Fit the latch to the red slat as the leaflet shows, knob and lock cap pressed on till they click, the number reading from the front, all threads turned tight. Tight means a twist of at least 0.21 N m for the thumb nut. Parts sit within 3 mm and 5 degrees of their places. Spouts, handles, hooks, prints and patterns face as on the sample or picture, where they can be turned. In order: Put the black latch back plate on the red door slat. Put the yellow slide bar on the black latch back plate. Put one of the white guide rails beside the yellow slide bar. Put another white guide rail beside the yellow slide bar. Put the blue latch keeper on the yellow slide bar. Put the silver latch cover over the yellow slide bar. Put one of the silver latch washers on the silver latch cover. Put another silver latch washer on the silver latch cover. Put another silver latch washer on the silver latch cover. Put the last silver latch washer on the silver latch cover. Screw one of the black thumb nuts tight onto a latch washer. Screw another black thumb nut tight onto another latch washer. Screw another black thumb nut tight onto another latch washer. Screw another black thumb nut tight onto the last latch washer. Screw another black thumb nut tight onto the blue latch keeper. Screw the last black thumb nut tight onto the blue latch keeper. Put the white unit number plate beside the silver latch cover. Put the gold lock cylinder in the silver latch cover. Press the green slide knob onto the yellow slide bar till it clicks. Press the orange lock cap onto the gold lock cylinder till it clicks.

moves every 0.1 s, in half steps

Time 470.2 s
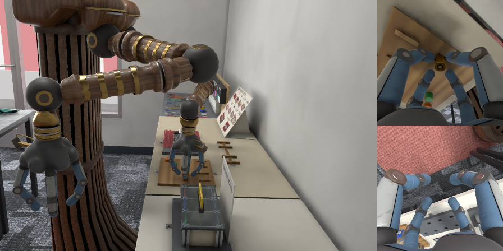C517 R419611433500600500592500538060t500460679i540500679m500540679r460500679e507522481 L504648567500600500487500401042t500531679i530500679m500469679r469500679e520556668

hold
hold
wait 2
L497498503e496508499
hold
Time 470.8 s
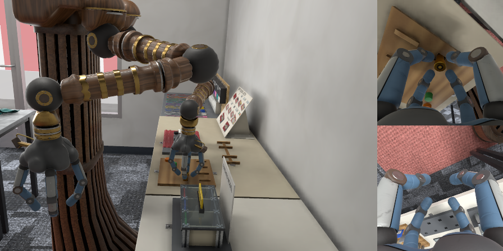C517 R419611433500600500592500538060t500460679i540500679m500540679r460500679e507522481 L504648567500600500487500401042t500531679i530500679m500469679r469500679e519556668

hold
hold
Lt500495500i495500500m500505500r505500500
hold
Lt500494500i494500500m500505500r505500500
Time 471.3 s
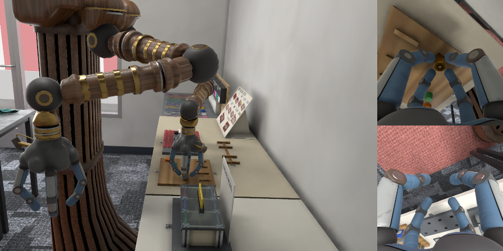C517 R419611433500600500592500538060t500460679i540500679m500540679r460500679e507522481 L504648567500600500487500401035t500527679i527500679m500472679r472500679e519557668

Lt500495500i494500500m500505500r506500500
Lt500495500i494500500m500505500r505500500
Lt500494500i494500500m500505500r506500500
Lt500494500i494500500m500506500r506500500
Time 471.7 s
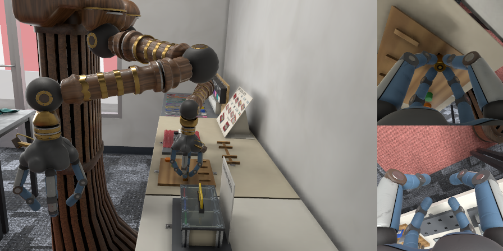C517 R419611433500600500592500538060t500460679i540500679m500540679r460500679e507522481 L504648567500600500487500401023t500521680i521500680m500478679r478500680e519557668

Lt500500499i499500499m500506500r501500500
Lt500496497i493501496m500506497r506500496
Lt500492495i487501493m500511493r512500493
Lt500488494i483500491m500514491r516500491
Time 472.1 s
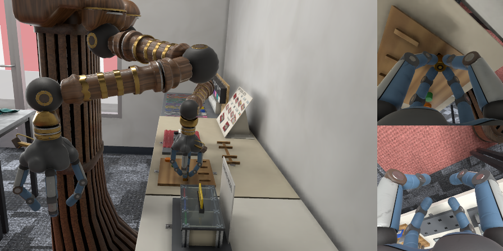C517 R419611433500600500592500538060t500460679i540500679m500540679r460500679e507522481 L504648567500600500487500401021t500520679i520500679m500480679r479500679e519557668

hold
L498490501
L498476501
L498464508
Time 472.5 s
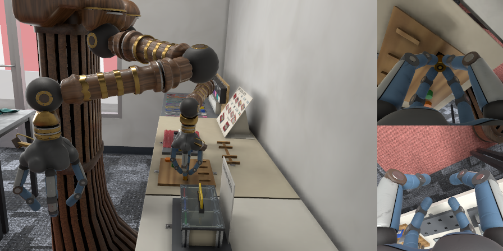C517 R419611433500600500592500538060t500460679i540500679m500540679r460500679e507522481 L503645567500600500487500401020t500520679i520500679m500480679r480500679e520556669

L497458520
L496460540
L496466563500502500500
L493476583
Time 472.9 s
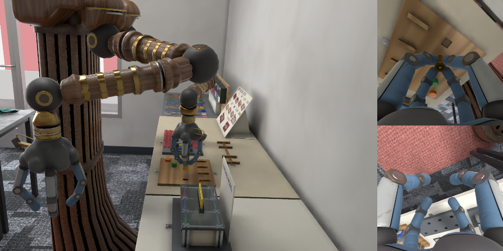C517 R419611433500600500592500538060t500460679i540500679m500540679r460500679e507522481 L503637578500600499486499401020t500520679i520500679m500480679r480500679e521551677

L492482597
L492486603502502500500e490490596
L492488605
L492488603502502500500
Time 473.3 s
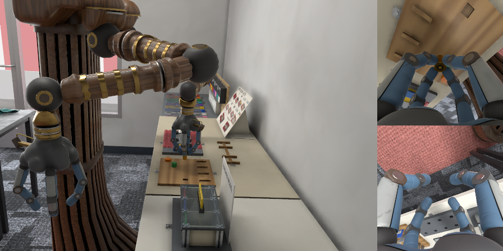C517 R419611433500600500592500538060t500460679i540500679m500540679r460500679e507521481 L502634600500600499485499401020t500520679i520500679m500480679r480500679e519549699

L492488603
L492488605502502500500
L492488605502504500500
L492488605e457474603
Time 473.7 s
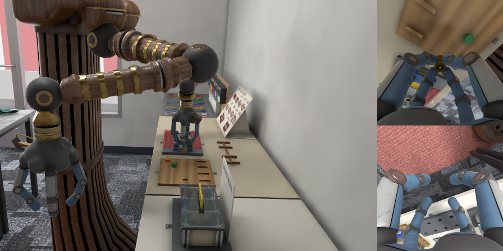C517 R419611433500600500592500538060t500460679i540500679m500540679r460500679e507522481 L500632623501600499483500401020t500520679i520500679m500480679r480500679e513542722

L492488605501502502500
L492488605501502502500
L492488603502502500500
L492488603502502500500
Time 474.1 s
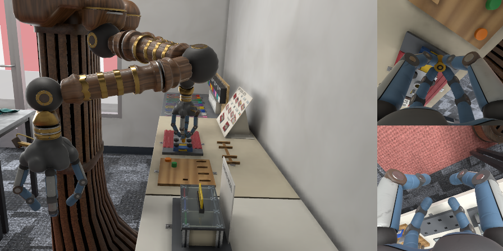C517 R419611433500600500592500538060t500460679i540500679m500540679r460500679e507522481 L499630646500600500482500402020t500520679i520500679m500480679r480500679e500535744

L492488605502502500500
L492488605500502500500e416454586
L492488603500502500500
L491492601
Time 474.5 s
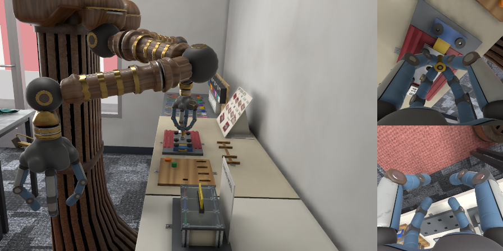C517 R419611433500600500592500538060t500460679i540500679m500540679r460500679e507522481 L497627666500600500480500402020t500520679i520500679m500480679r480500679e482524763

L493498593502502500500
L495506577
L496516557
L495524536
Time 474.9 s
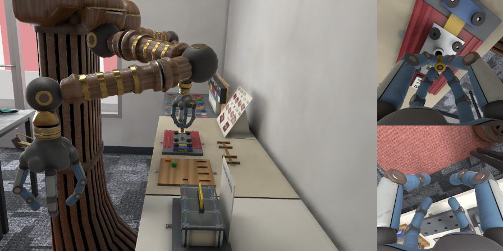C517 R419611433500600500592500538060t500460679i540500679m500540679r460500679e507522481 L496630683500600500479500402020t500520679i520500679m500480679r480500679e467517773

L498528516
L499522506m500514492r515501492
hold
L496500499
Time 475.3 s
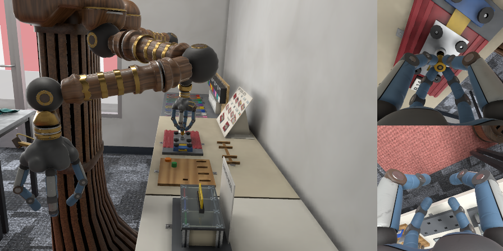C517 R419611433500600500592500538060t500460679i540500679m500540679r460500679e507522481 L496634685500600500479500402020t500520679i520500679m500480679r480500679e466519774

hold
L498500500500502500500
hold
L498498501
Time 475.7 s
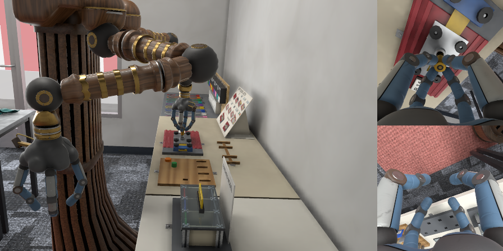C517 R419611433500600500592500538060t500460679i540500679m500540679r460500679e507522481 L496634685500600500479500402020t500520679i520500679m500480679r480500679e466519773

L498500501500498500500
L500506500498496500500
L500508500
L500508502
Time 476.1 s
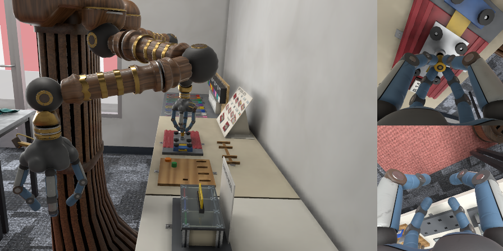C517 R419611433500600500592500538060t500460679i540500679m500540679r460500679e507522481 L496635684500600500480500402020t500520679i520500679m500480679r480500679e465520774

L498512501
L498516501
L498520501
L498520501
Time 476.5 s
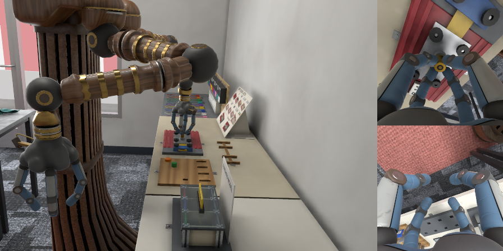C517 R419611433500600500592500538060t500460679i540500679m500540679r460500679e507522481 L496639684500600500480500402020t500520679i520500679m500480679r480500679e466523773

L498520501
L498520501e499522498
L498516501
L498512501
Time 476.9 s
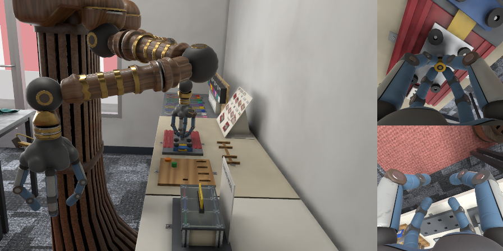C517 R419611433500600500592500538060t500460679i540500679m500540679r460500679e507522481 L496644684500600500480500402020t500520679i520500679m500480679r480500679e465527773

L500506502
hold
L498500501
hold
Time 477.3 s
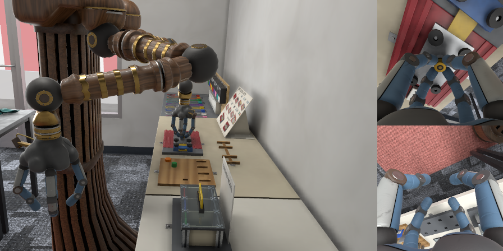C517 R419611433500600500592500538060t500460679i540500679m500540679r460500679e507522481 L496644684500600500480500402020t500520679i520500679m500480678r480500679e465528773

hold
Lt500495497i492501496m500507496r507501496
Lt500501500i499500500m500501500r501500500
Li501500500m500499500r499500500
Lt500501500i502500500m500499500r499500500
Lt500502499i502500499m500498499r498500499
Lt500503500i502500500m500497500r497500500
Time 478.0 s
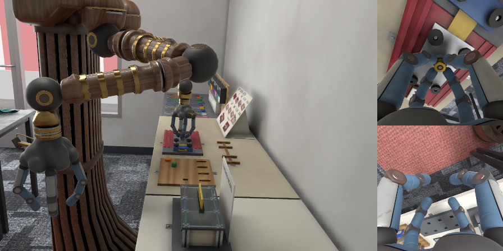C517 R419611433500600500592500538060t500460679i540500679m500540679r460500679e507522481 L496644685500600500480500402025t500523679i522500679m500477678r477500679e465528773

Lt500508500i509500500m500491500r491500500
Lt500508500m500492500r492500500
hold
Lt500502500r498500500
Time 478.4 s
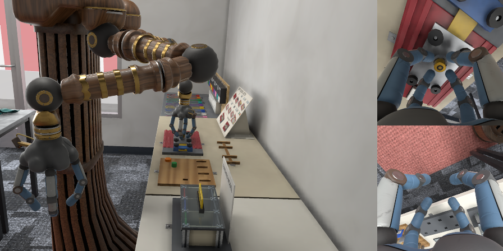C517 R419611433500600500592500538060t500460679i540500679m500540679r460500679e507522481 L496644684500600500480500402041t500531679i530500679m500469678r469500679e465528773

L498496500
L498484500
L498470500
L497464487500498500500
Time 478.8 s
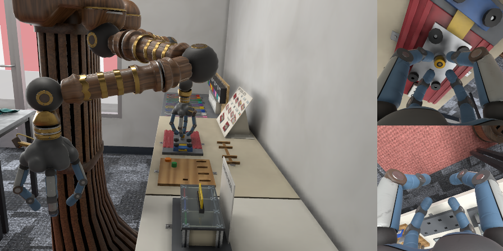C517 R419611433500600500592500538060t500460679i540500679m500540679r460500679e507522481 L496641684500600500480500402042t500531679i531500679m500469678r469500679e466525773

L496466468500496500500
L493476445500494500500
L493486422500492500500
L490494401500490500500
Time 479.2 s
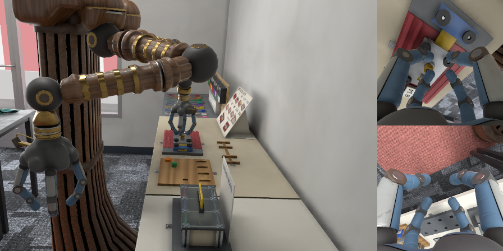C517 R419611433500600500592500538060t500460679i540500679m500540679r460500679e507522481 L495635670500600500486500401042t500531679i531500679m500469678r469500679e474528768

L489498388500488500500
L487502381500488500500e586580406
L487502379500486500500
L488502379500486500500
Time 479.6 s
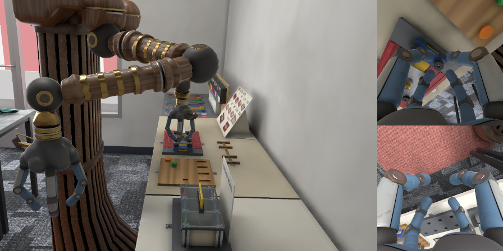C517 R419611433500600500592500538060t500460679i540500679m500540679r460500679e507522481 L493636643499600500496500400042t500531679i531500679m500469678r469500679e493544748

L487502381500486500500
L485504381499486498500e555564382
L487504383499486498500e544560383
L488506392498488500500e536548390
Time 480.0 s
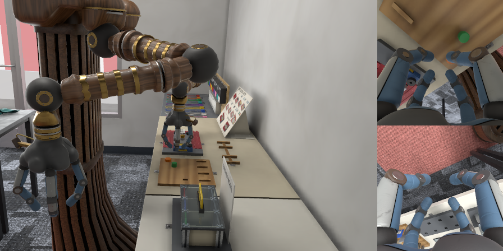C517 R419611433500600500592500538060t500460679i540500679m500540679r460500679e507522481 L491637616499600501507501400042t500531679i531500679m500469678r469500679e507558722

L489510404498492500500e525538401
L492520428498494500500
L494528451499494498500
L496532476
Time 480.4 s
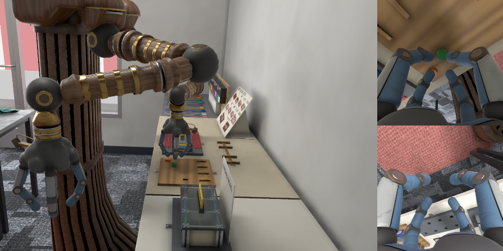C517 R419611433500600500592500538060t500460679i540500679m500540679r460500679e507522481 L489642602500600501512501401042t500531679i531500679m500469678r469500679e510565704

L497530495498498500500
L500518502
hold
hold
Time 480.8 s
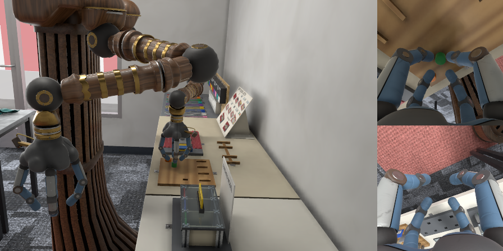C517 R419611433500600500592500538060t500460679i540500679m500540679r460500679e507521481 L490645601499600500512500401042t500531679i531500679m500469678r469500679e510567703

hold
L496504501498498500500
L496510501
L498518501
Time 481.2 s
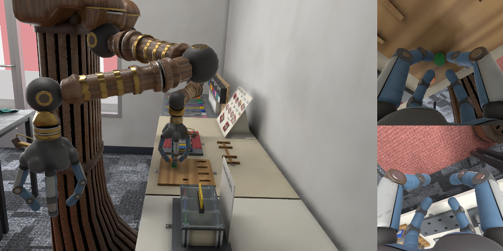C517 R419611433500600500592500538060t500460679i540500679m500540679r460500679e507522481 L489647601500600500513500401042t500531679i531500679m500469678r469500679e509568703

L500522502500500498500
L500520502
L498516501
L498510501
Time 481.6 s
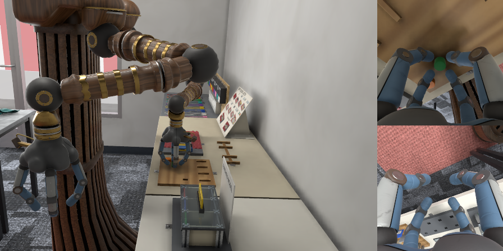C517 R419611433500600500592500538060t500460679i540500679m500540679r460500679e507521481 L489651601500600500513500401042t500531679i531500679m500469678r469500679e508569703

L498506501
L498504501
hold
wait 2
Lt500495500i494500499m500504500r504500500
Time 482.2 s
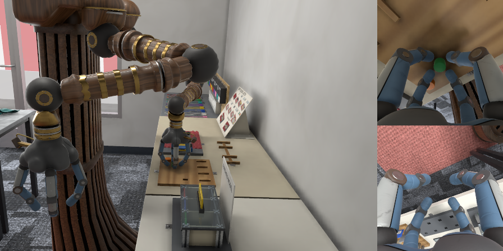C517 R419611433500600500592500538060t500460679i540500679m500540679r460500679e507521481 L489652601500600500513500401042t500531679i531500679m500469678r469500679e508570703

hold
Lt500495500i494500499m500504500r505500500
Lt500495500i495500500m500504500r505500500
Lt500495500i496500500m500504500r505500500
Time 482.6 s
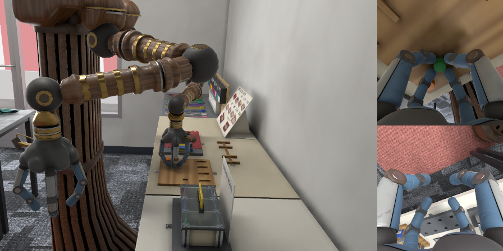C517 R419611433500600500592500538060t500460679i540500679m500540679r460500679e507521481 L489652601500600500513500401031t500524679i524500679m500473679r474500679e508570703

Lt500495500i496500500m500504500r505500500
Lt500495500i495500500m500505500r505500500
Lt500495500i495500500m500505500r505500500
Lt500499499i499500499m500501499r502500499
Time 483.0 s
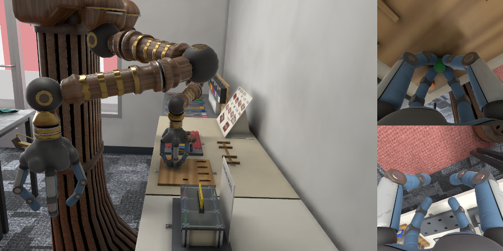C517 R419611433500600500592500538060t500460679i540500679m500540679r460500679e507521481 L489652601500600500513500401022t500519680i521500680m500477680r479500680e508570703

Lt500496497i494500496m500506496r506500496
Lt500493496i489500494m500511494r511500494
Lt500491495i487500493m500513493r514500493
L497490503r513500493
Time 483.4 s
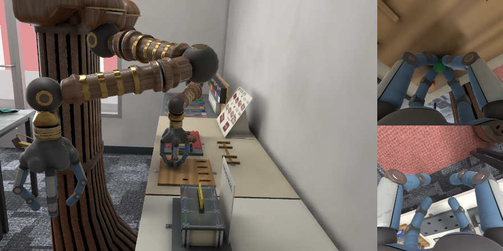C517 R419611433500600500592500538060t500460679i540500679m500540679r460500679e507522481 L489652601500600500513500401021t500518678i520500678m500478678r480500678e508570703

L497476503
L500464508500498500500e502494509
L499460518500496500500e499492518
L500462539500496500500
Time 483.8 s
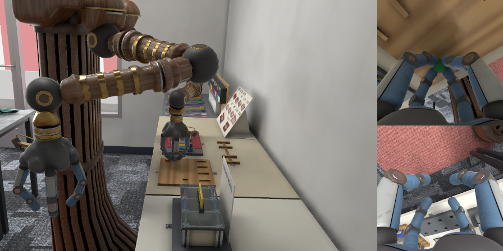C517 R419611433500600500592500538060t500460679i540500679m500540679r460500679e507522481 L489644604500600500515500401020t500518678i520500678m500478678r480500678e508568705

L502468565500494500500
L503476585500490500500
L504482598500488500500
L504486604502488500500e457472603
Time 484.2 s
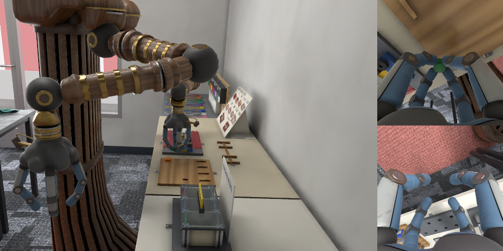C517 R419611433500600500592500538060t500460679i540500679m500540679r460500679e507522481 L490640620501600499522499402020t500518678i520500678m500478678r480500678e503562723

L506486605502486500500e449470603
L504486604501486502500e441466601
L504486606501486502500
L506488605502486500500
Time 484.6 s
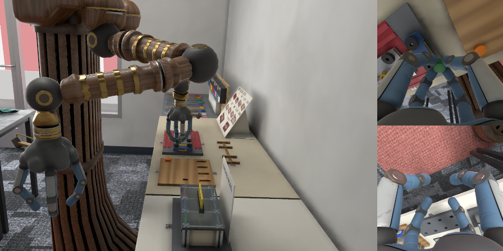C517 R419611433500600500592500538060t500460679i540500679m500540679r460500679e507522481 L492636646500600499533499406020t500518678i520500678m500478678r480500678e490554747

L506488605502484500500
L504488604500484500500e417454584
L504486606500486500500e407454580
L506486607502486500500
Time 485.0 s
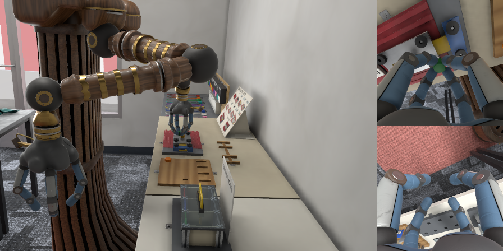C517 R419611433500600500592500538060t500460679i540500679m500540679r460500679e507522481 L494634669500600499544499410020t500518678i520500678m500478678r480500678e471544766

L506488605502486500500
L505492600502488500500
L505496594500490500500
L503504579500492500500
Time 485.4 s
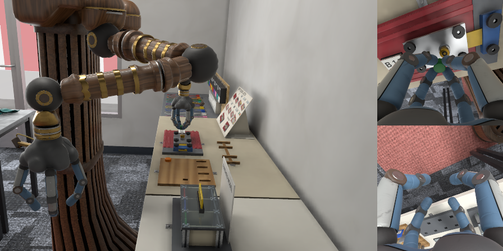C517 R419611433500600500592500538060t500460679i540500679m500540679r460500679e507522481 L495633690500600500551500414020t500518678i520500678m500478678r480500678e451532778

L502516558502494500500e452494517
L501524535502494500500e474512506
L500530516e492516500
L499524504e500512500
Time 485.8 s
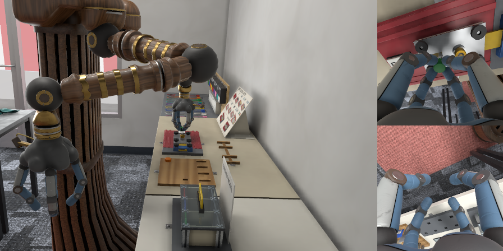C517 R419611433500600500592500538060t500460679i540500679m500540679r460500679e507522481 L495638697499600500554500416020t500518678i520500678m500478678r480500678e444532780

L498510500
hold
hold
L500504500499498498500
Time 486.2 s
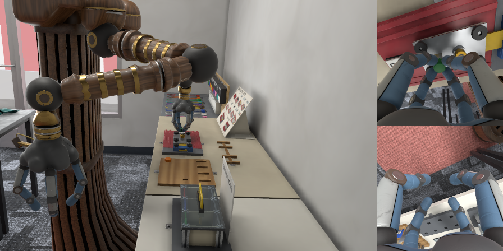C517 R419611433500600500592500538060t500460679i540500679m500540679r460500679e507522481 L496639697500600500554500416020t500518678i520500678m500478678r480500678e444533780

L503508497499496498500
L500508498
L500508500
L498510500
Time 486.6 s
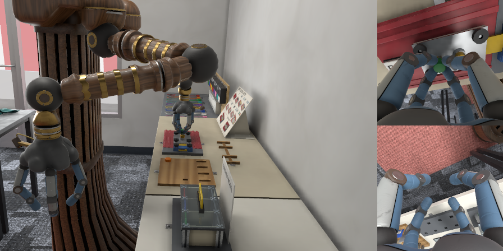C517 R419611433500600500592500538060t500460679i540500679m500540679r460500679e507522481 L496641696500600500555500417020t500518678i520500678m500478678r480500678e444535780

L498510500
L498512500
L498512501
L498510501
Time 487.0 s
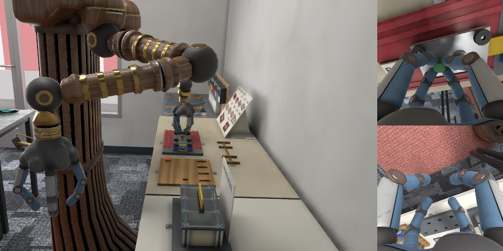C517 R419611433500600500592500538060t500460679i540500679m500540679r460500679e507522481 L496644696500600500555500417020t500518678i520500678m500478678r480500678e444537779

L498506500
L498504500
hold
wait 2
Lt500496498i493500497m500506497r506500497
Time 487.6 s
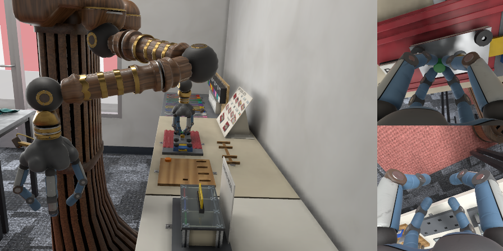C517 R419611433500600500592500538060t500460679i540500679m500540679r460500679e507522481 L496645696500600500555500417020t500518678i520500678m500478678r480500678e444537779

Lt500501500i499500500m500501500r501500500
Li501500500m500499500r499500500
Lt500502500i502500500m500499500r499500500
Li502500499m500498499r498500499
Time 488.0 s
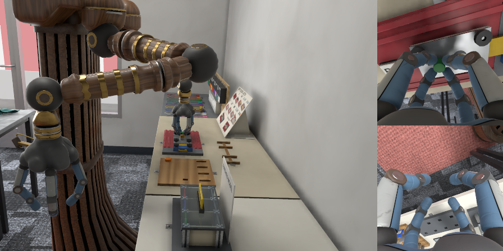C517 R419611433500600500592500538060t500460679i540500679m500540679r460500679e507522481 L496644696500600500555500417024t500520678i522500679m500476678r478500679e444537779

Lt500503500i502500500m500498500r497500500
Lt500506500i505500500m500494500r495500500
hold
Lm500498500
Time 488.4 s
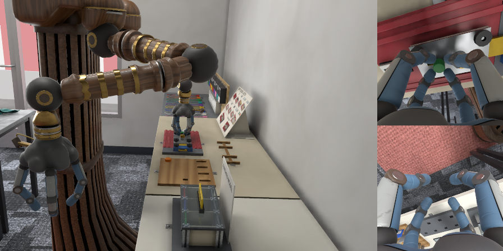C517 R419611433500600500592500538060t500460679i540500679m500540679r460500679e507522481 L496645696500600500555500417034t500525678i526500678m500471678r474500678e444537779

Lt500502500m500501500
hold
Lr499500500
L498496501
L498490501
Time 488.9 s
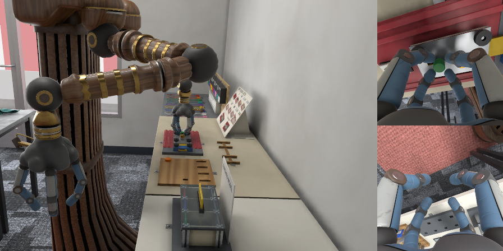C517 R419611433500600500592500538060t500460679i540500679m500540679r460500679e507522481 L496644696500600500555500417035t500527678i527500679m500472678r473500678e444537779

L497482503
L497478503
L498480501
L498482501
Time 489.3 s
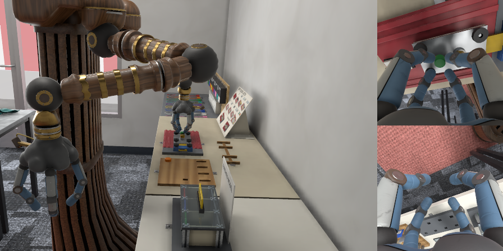C517 R419611433500600500592500538060t500460679i540500679m500540679r460500679e507522481 L496640697501600500555500417035t500527678i527500679m500472678r473500679e443534780

L498488501
L498494501
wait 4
L498500500
hold
hold
